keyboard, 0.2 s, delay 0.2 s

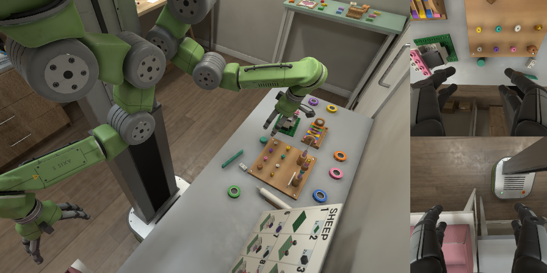R -417 684 217, 0 100 0, 59 0 80, 126, tips 18 -74 147, 18 74 147, -18 74 147, -18 -74 147. L 273 645 621, -12 98 17, -63 6 -78, 89, tips 19 55 147, 18 -50 147, -18 -50 147, -18 48 147. Base. Camera 786, 0 76 65, 100 0 0

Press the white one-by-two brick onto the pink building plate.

L> a35 f14 s30 i1 e3 j2 x29 thumb 0 -6 0 index 0 7 0 middle 0 8 0 ring 0 -7 0
